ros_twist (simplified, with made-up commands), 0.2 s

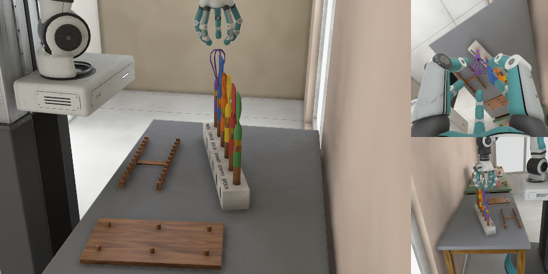R 410 271 337, 5 0 -100, 20 -98 1, 69, tips 0 -43 146, 40 -13 147, 25 34 147, -25 34 147, -40 -13 146. Base. Camera 723 -1165 669, -22 89 -41, 97 24 0

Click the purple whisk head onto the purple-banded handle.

twist: {linear: {x: -0.003, y: -0.001, z: 0.200}, angular: {x: 0.00, y: 0.00, z: 0.00}}
gripper: {position: 0.069}
thumb: {thumb_x: 0.000, thumb_y: 0.000, thumb_z: 0.000}
index: {index_x: 0.000, index_y: 0.000, index_z: 0.000}
middle: {middle_x: 0.000, middle_y: 0.000, middle_z: 0.000}
ring: {ring_x: 0.000, ring_y: 0.000, ring_z: 0.000}
little: {little_x: 0.000, little_y: 0.000, little_z: 0.000}
cmd_vel: {linear: {x: 0.000, y: 0.000}, angular: {z: 0.00}}
